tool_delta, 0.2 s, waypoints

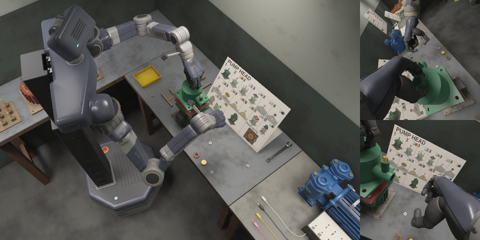R 103 1228 728, -15 97 21, 82 0 58, 23, tips 16 21 107, 17 73 108, 6 44 74, -10 40 66, -22 39 60. L 20 1160 898, 0 100 0, -57 0 82, 25, tips 14 -27 124, 24 -66 125, 6 -67 126, -10 -43 56, -22 -42 51. Base. Camera 1466, -3 86 52, 100 3 0

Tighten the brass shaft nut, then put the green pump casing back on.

R500500500500500500501t500500501m500500500l500500500 L500500497500500500486t503468487i498516495m499518492r500500500l501500500 B500500500
